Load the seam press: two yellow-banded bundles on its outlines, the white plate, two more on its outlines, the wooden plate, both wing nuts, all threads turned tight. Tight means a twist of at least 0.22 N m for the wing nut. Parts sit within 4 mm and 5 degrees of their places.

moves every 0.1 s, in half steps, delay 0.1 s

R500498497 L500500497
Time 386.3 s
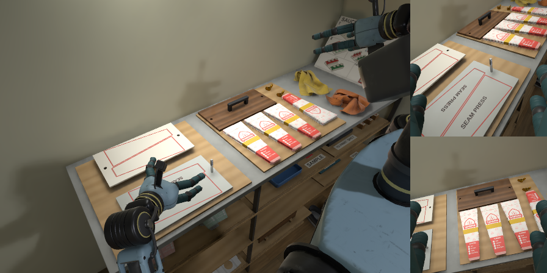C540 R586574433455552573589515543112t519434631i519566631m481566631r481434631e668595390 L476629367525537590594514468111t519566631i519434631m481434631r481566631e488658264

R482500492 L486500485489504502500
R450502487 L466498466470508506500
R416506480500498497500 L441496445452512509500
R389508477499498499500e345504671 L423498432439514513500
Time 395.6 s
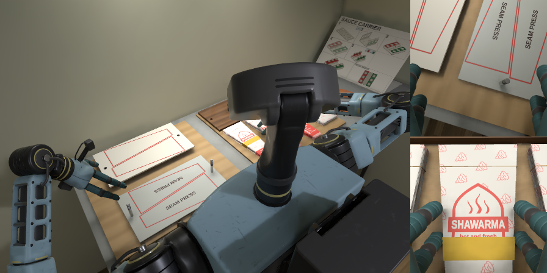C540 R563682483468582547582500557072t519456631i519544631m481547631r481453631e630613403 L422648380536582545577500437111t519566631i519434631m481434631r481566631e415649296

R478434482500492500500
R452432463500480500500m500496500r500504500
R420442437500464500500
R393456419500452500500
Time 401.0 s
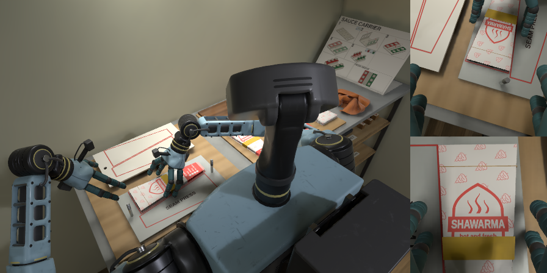C540 R457679403454582467443500582103t519440631i519560631m481560631r481441631e558643429 L422648380537582545577500437111t519566631i519434631m481434631r481566631e415649295

R519440512500504500500
R555430539501514501500
R592438565501526501500
R621446584501534501500
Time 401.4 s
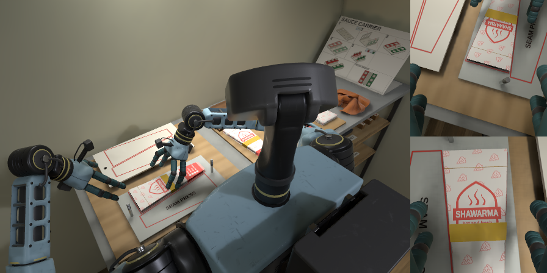C540 R462670407452582470447500585103t519440631i519560631m481560631r481440631e562640431 L422648380537582545577500437111t519566631i519434631m481434631r481566631e415649295

R632454590500536500500
R635460593500536500500
R634468594500536500500
R635482596500538500500
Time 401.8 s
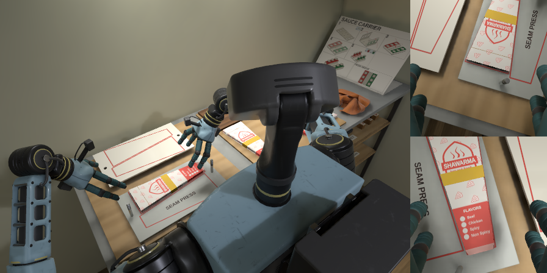C540 R484662424445582482467499594103t519440631i519560631m481560631r481440631e586635432 L422648380537582545577500437111t519566631i519434631m481434631r481566631e415649295

R636494595500538500500
R638506596500538500500
R638510596500538500500
R636514597500538500500
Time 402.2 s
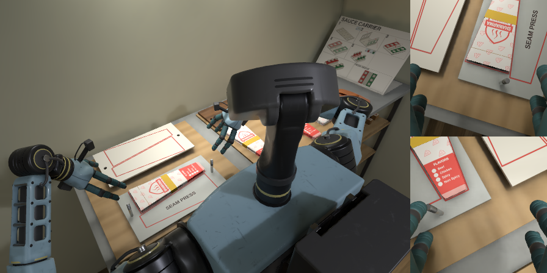C540 R507661441442581494489499599103t519440631i519560631m481560631r481440631e610628423 L422648380537582545577500437111t519566631i519434631m481434631r481566631e415649295

R635514596500538500500
R635514596500538500500
R635514596500538500500
R635514596501538501500
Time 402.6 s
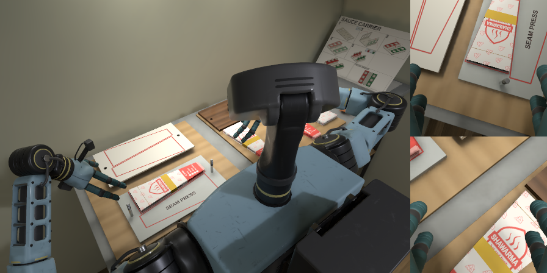C540 R531663458441581508512499599103t519440631i519560631m481560631r481440631e625618411 L422648380537582545577500437111t519566631i519434631m481434631r481566631e415649295

R634512594501538501500e527478461
R634514594503538500500e520486468
R632512596501540499500
R634514594501540499500
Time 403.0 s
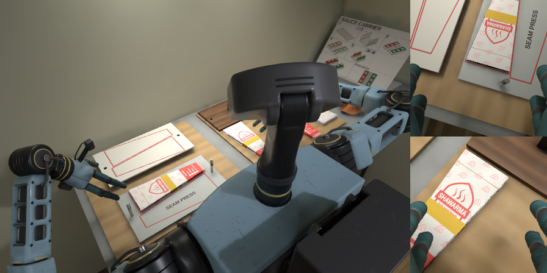C540 R554666476444580521534499594103t519440631i519560631m481560631r481440631e630612403 L422648380537582545577500437111t519566631i519434631m481434631r481566631e415649295

R632514596500538500500
R634514594501538501500
R631514594501538501500
R631514594501540499500
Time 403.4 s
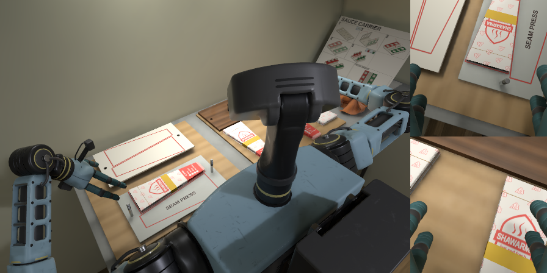C540 R578668493449579533554500584103t519440631i519560631m481560631r481440631e630612403 L422648380536582545577500437111t519566631i519434631m481434631r481566631e415649296

R629514596501540499500
R629514596501540499500
R625516591501538499500
R600524573501530499500
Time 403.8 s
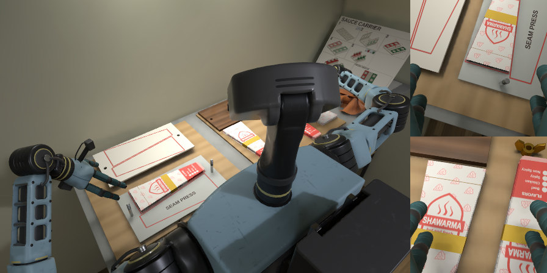C540 R601671511458579544572500569103t519440631i519560631m481560631r481440631e626617409 L422648380536582545577500437111t519566631i519434631m481434631r481566631e415649295

R572530551500522500500
R537524528501514499500
R514512512
hold
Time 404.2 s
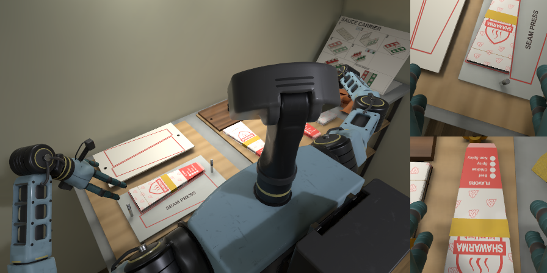C540 R614675520463579549580500560103t519440631i519560631m481560631r481440631e618624418 L422648380536582545577500437111t519566631i519434631m481434631r481566631e415649295

hold
R497500497500500500500
hold
hold
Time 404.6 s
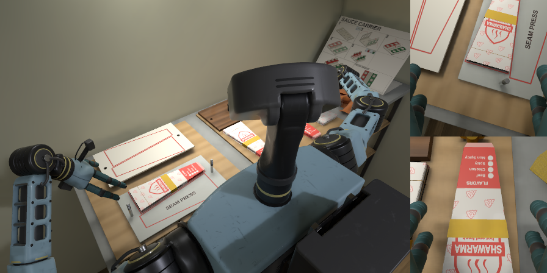C540 R614675520464579550581500559103t519440631i519560631m481560631r481440631e618624418 L422648380536582545577500437111t519566631i519434631m481434631r481566631e415649295

R499510499500502500500t500506500i500495500m500494500r500505500
R499522499t500512500i500489500m500488500r500511500
R497532497501504501500i500489500r500511500
R497530497t500509500i500490500m500490500r500511500
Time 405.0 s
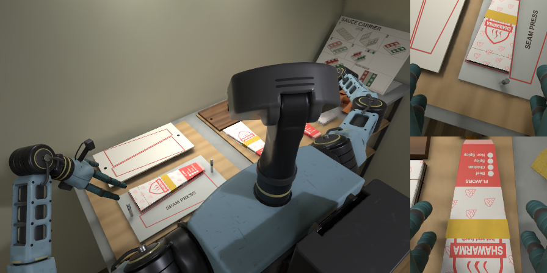C540 R614678520464579550581500558089t519448631i519554632m481553631r481446632e617625418 L422648380536582545577500437111t519566631i519434631m481434631r481566631e415649295

R497518497t500503500i500496500m500496500r500504500
R499506499500500500500t500503500i500497500m500497500r500503500
R499500499i500498500m500497500r500502500
Rt500505500i500492500m500491500r500508500
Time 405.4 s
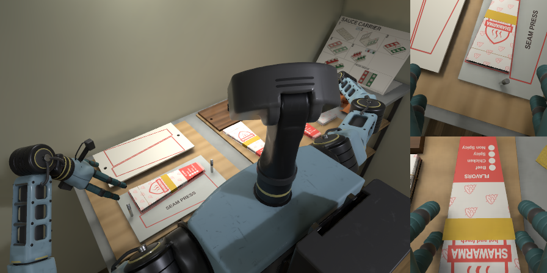C540 R613681520464579551582500557077t519454631i519547632m481548631r481453631e617626418 L422648380536582545577500437111t519566631i519434631m481434631r481566631e415649295

hold
Rt500506500i500492500m500490500r500510500
Rt500498500i500503500m500499500r500502500
Rm500499500
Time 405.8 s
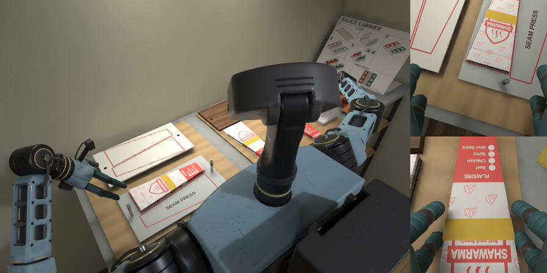C540 R613682520464579550582500557065t519459631i519540632m481546631r481454631e617626418 L422648380536582545577500437111t519566631i519434631m481434631r481566631e415649295

hold
Rm500498500
Rm500497500r500503500
R499496496
R497496494m500496500
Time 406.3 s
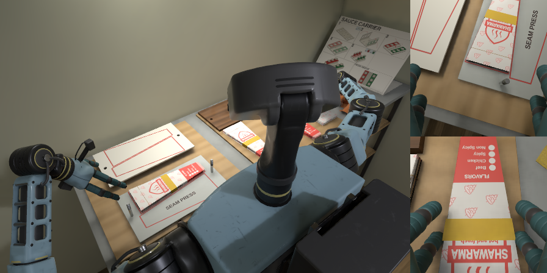C540 R613682520464579550582500557073t519455631i519545632m481547631r481453631e617626418 L422648380536582545577500437111t519566631i519434631m481434631r481566631e415649296

Rr500504500
hold
hold
R499474496m500495501r500505500
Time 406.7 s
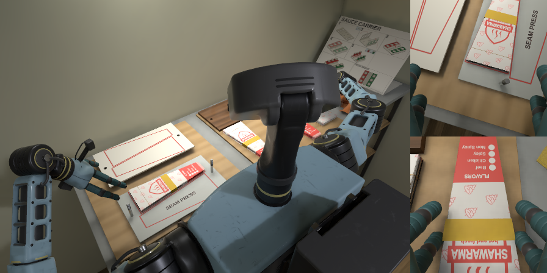C540 R613681520464579551582500557074t519455631i519545632m481547631r481454631e617626418 L422648380536582545577500437111t519566631i519434631m481434631r481566631e415649295

R496450493500498500500
R480430478500494500500
R459430456500486500500m500494500r500505500
R429444426500476500500
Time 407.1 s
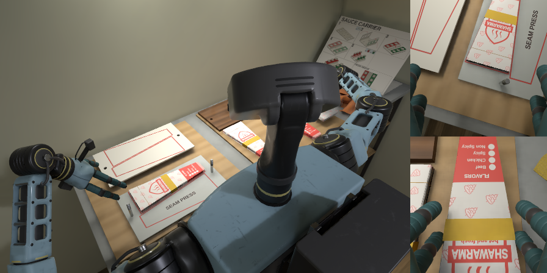C540 R611673518464579550581500559074t519455631i519545632m481547631r481454631e620623416 L422648380536582545577500437111t519566631i519434631m481434631r481566631e415649295

R403464401500468500500
R386476385499462501500m500494500r500506500e547448433
R380482379499460501500e536460439
R380482379499458501500m500494500
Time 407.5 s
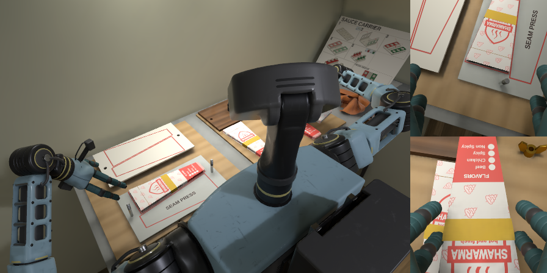C540 R595667502456579543569499573074t519455631i519545632m481546631r481454631e629613405 L422648380536582545577500437111t519566631i519434631m481434631r481566631e415649296

R382484381499458501500
R382484381497458503500m500493500r500507500
R382484381497460503500
R382482381499460501500
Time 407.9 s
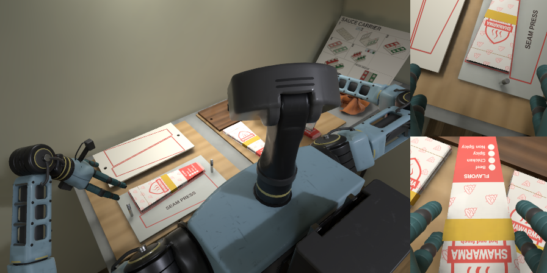C540 R574664482447579531550499587074t519455631i519545632m481546631r481454631e633607396 L422648380536582545577500437111t519566631i519434631m481434631r481566631e415649296

R382482381499458501500
R382482381499458501500
R380482382499458501500
R380482382499460501500m500492500r500508501
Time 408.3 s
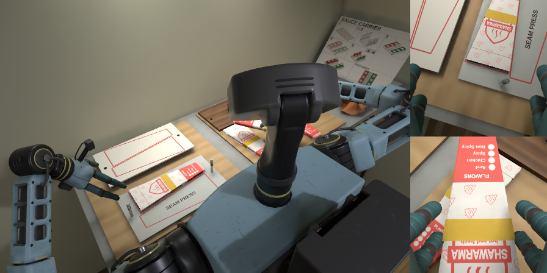C540 R553661461441579518528499596074t519455631i519545632m481546631r481454631e634605393 L422648380536582545577500437111t519566631i519434631m481434631r481566631e415649296

R380482382499460501500
R380484382499460501500
R380486382499458501500
R380490382499458501500
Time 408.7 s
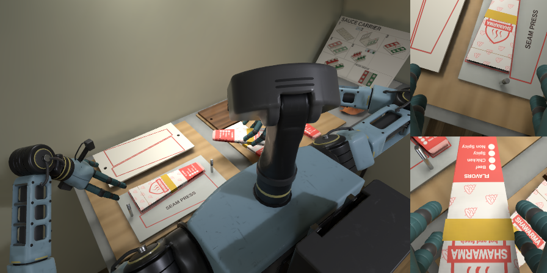C540 R533659441439579503505499600074t519455631i519545632m481546631r481454631e632607398 L422648380536582545577500437111t519566631i519434631m481434631r481566631e415649296

R380492382499460501500m500492500r500509500
R380496382499460501500e417586601
R380496382500460503500e388590600
R379498381500460503500e366588594
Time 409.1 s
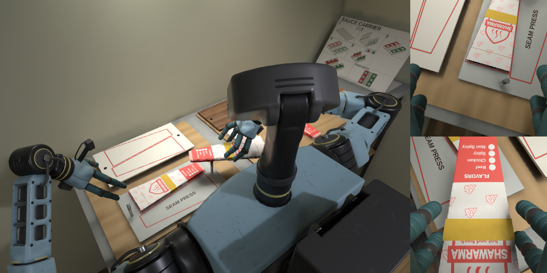C540 R512658420440579488481500598074t519455631i519545632m481546631r481454631e622619414 L422648380536582545577500437111t519566631i519434631m481434631r481566631e415649296

R379498381499460501500m500491500r500509500e345580583
R380496382499460501500e330564567
R383500382499462501500
R394516394500466503500r500510500
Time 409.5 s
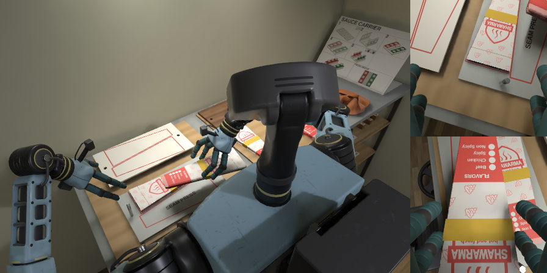C540 R491658400445579474458501591074t519455631i519545632m481546631r481454631e597633429 L422648380536582545577500437111t519566631i519434631m481434631r481566631e415649295

R412536410500470503500
R444558440500480503500
R474572469m500490500
R495576491
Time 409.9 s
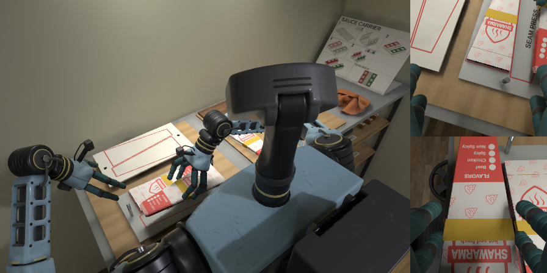C540 R476664385450579465443500582074t519455631i519545632m481546631r481454631e574640432 L422648380536582545577500437111t519566631i519434631m481434631r481566631e415649295

R501568499500500500500
R503544500r500510500
R503522500r500510500
Rr500510499
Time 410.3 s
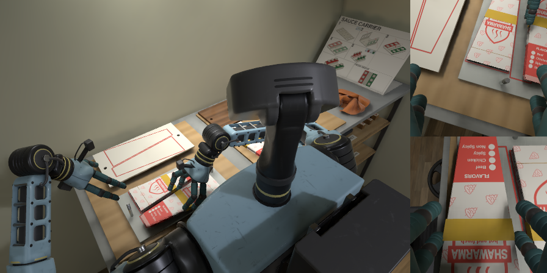C540 R476675385450579465443500582074t519455631i519545632m481546631r481454631e574645430 L422648380536582545577500437111t519566631i519434631m481434631r481566631e415649295

hold
hold
Rm500489500r500511500
R501498499
R503498500
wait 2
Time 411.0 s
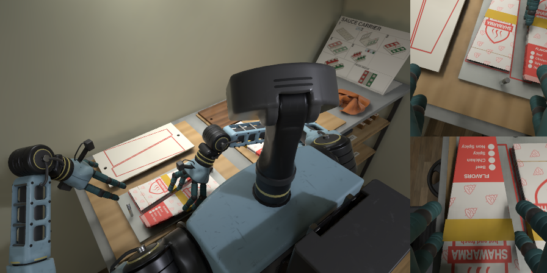C540 R476675385450579465443500582074t519455631i519545632m481546631r481455631e575646429 L422648380537582545577500437111t519566631i519434631m481434631r481566631e415649295

hold
R503514500
R501526501
R501524501m500488500
Rr500511501
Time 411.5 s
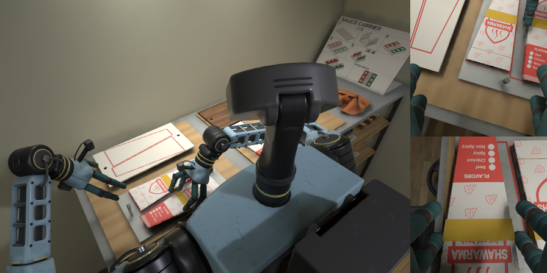C540 R476677385450579465443500582074t519455631i519545632m481546631r481455631e575646429 L422648380537582545577500437111t519566631i519434631m481434631r481566631e415649295

hold
hold
Rt500493500i500506500m500495501r500505502
Rt500491500i500509500m500499502r500501502
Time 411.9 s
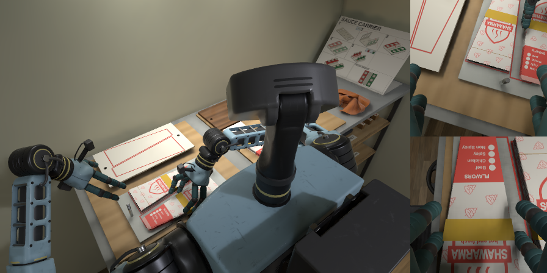C540 R476679385450579465443500582074t519455631i519545632m481546631r481454631e575647429 L422648380537582545577500437111t519566631i519434631m481434631r481566631e415649295

R501500499m500500502r500499502
Rm500502501r500498501
Ri500502499m500502500r500497500
Rm500503500r500497500
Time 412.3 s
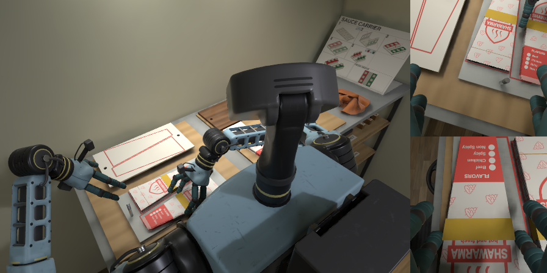C540 R476679385450579465443500582090t519447631i519553632m481547633r481452633e575647429 L422648380537582545577500437111t519566631i519434631m481434631r481566631e415649295

Rm500505499r500495499
R503496497507500505500m500506499r500495498
R504490496512500510500
R507486493522500515500
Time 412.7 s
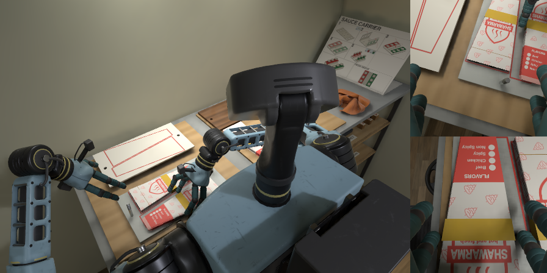C540 R476679385449579467443498582091t519447631i519554631m481552632r481447632e575647429 L422648380537582545577500437111t519566631i519434631m481434631r481566631e415649295

R509484492525500518500
R507484493525500518500
R505486493519500515500
R500492500512500508500
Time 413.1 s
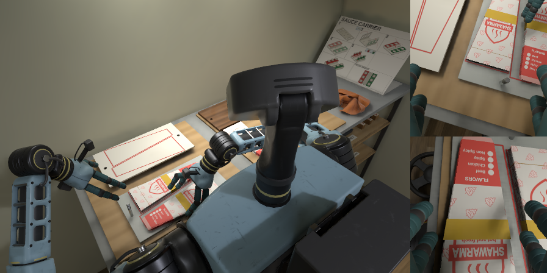C540 R477676384440577478444481581091t519447631i519554631m481554631r481446631e577646429 L422648380537582545577500437111t519566631i519434631m481434631r481566631e415649295

R495496507
R491498514
R491498517
R491498517
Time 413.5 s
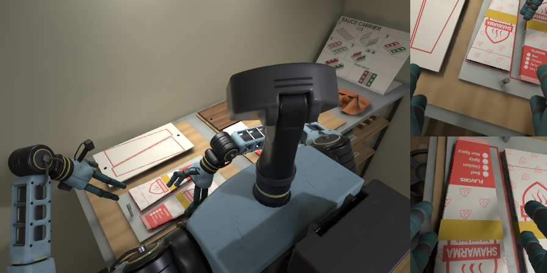C540 R476676386439577481445476580091t519447631i519554631m481554631r481446631e577646429 L422648380537582545577500437111t519566631i519434631m481434631r481566631e415649295

R492498515
R491500514
R492500512
hold
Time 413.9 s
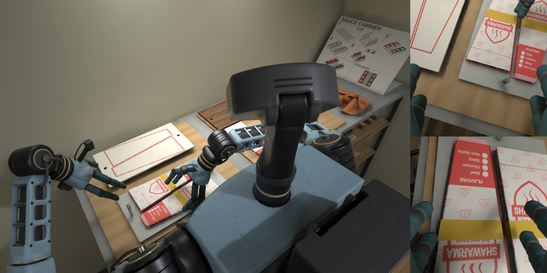C540 R474676388439577480445477580091t519447631i519554631m481554631r481446631e577646429 L422648380536582545577500437111t519566631i519434631m481434631r481566631e415649295

R500496503
R506484495
R509470489
R509460489
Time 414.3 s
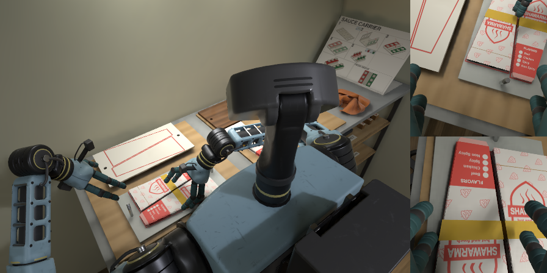C540 R474674389439577480445476580091t519447631i519554631m481554631r481446631e576645430 L422648380537582545577500437111t519566631i519434631m481434631r481566631e415649295

R505460493
R502470496
hold
hold
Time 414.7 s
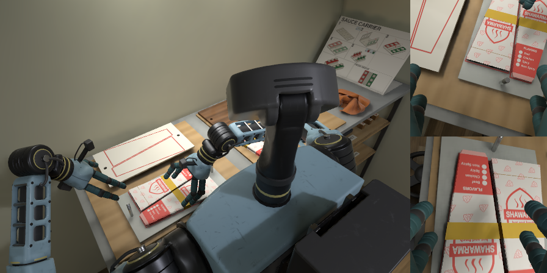C540 R474668388439577481445476580091t519447631i519554631m481554631r481446631e575643431 L422648380537582545577500437111t519566631i519434631m481434631r481566631e415649295

hold
hold
R505498528499500499500i500499500m500499499r500501500 L492510518499504501500t500488500i500512500m500512500r500488500e493486510
R505496561499502496500 L477524540497510503500e492482529
R504494602496502493500m500499500 L459542568496516504500t500489500i500511500m500511500r500489500
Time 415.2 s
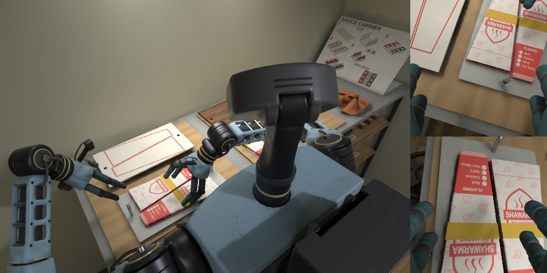C540 R474668389439577480445477580091t519447631i519554631m481554631r481446631e575642431 L422648381537582544577500436111t519564631i519436631m481436631r481564631e414648296

R503494630495502488500 L448554589497520506500t500492501i500514502m500514502r500486502
R504492646493500487500 L441562601495522507500t500499500i500502500m500502500r500498500
R505492650493500487500 L439566605495524507500t500490501i500515501m500515501r500485501
R505494650493502487500 L439566602495524507500t500502499i500497499m500497499r500503499
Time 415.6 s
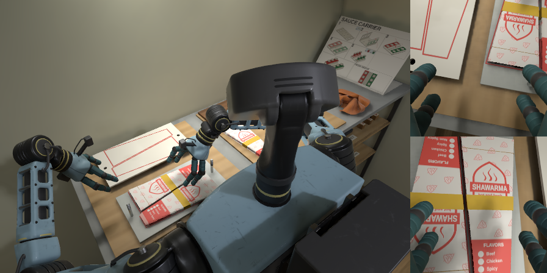C540 R475667409444580478444483581090t519447631i519553631m481553631r481447631e580639432 L413657394540584538569500428085t519551632i519450633m481450633r481550632e414645309

R505500650493502487500 L444564595497522508500t500492500i500512500m500512500r500488500
R505506650495502486500 L458558572497516508500t500505499i500492499m500492499r500507499
R505510650496502487500 L473550547498510507500i500494499m500494499r500506499
R505512647496502487500 L486532524
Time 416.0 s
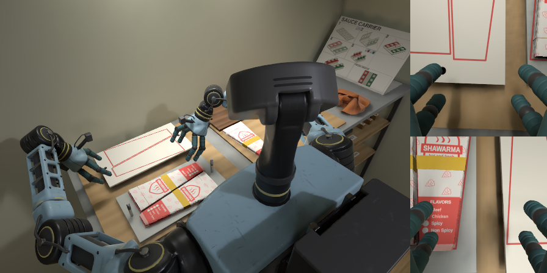C540 R475667436451583474443491582090t519447631i519553631m481553631r481447631e576636433 L403668411543585530558499419075t519547632i519456632m481456632r481544632e419637330

R504514640496502487500 L494516508
R503522612498502489500 L499504501500500503500
R503528577500502492500
R501522540
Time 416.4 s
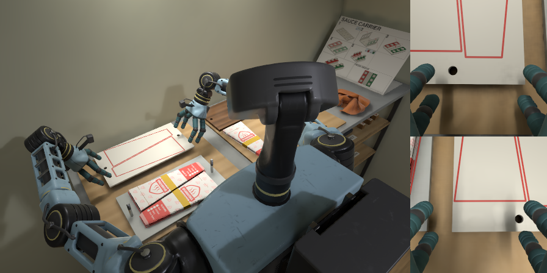C540 R476670461456585471443499582090t519447631i519553631m481553631r481447631e563632433 L401673414542586528557500418088t519553631i519448631m481448631r481552631e421635335

L504498496
hold
hold
hold
